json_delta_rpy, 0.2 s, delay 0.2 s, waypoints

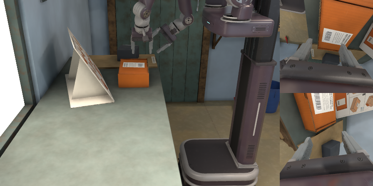R 412 -53 156, 78 1 -63, 63 6 78, 82. L 479 88 166, 0 -36 -93, 100 -1 1, 76. Base. Camera 496 1470 574, 0 -91 -42, -100 1 -1

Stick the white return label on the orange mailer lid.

{"right": {"position": {"x": 5.7, "y": -27.8, "z": 9.6}, "rotation": {"roll": 0.4, "pitch": 1.9, "yaw": 5.1}, "grip": 0.94}, "left": {"position": {"x": 1.6, "y": 38.9, "z": 38.6}, "rotation": {"roll": 6.6, "pitch": 0.3, "yaw": 0.1}, "grip": 1.00}, "base": {"forward": 0.0, "left": -0.1, "turn_left": 0.0}}
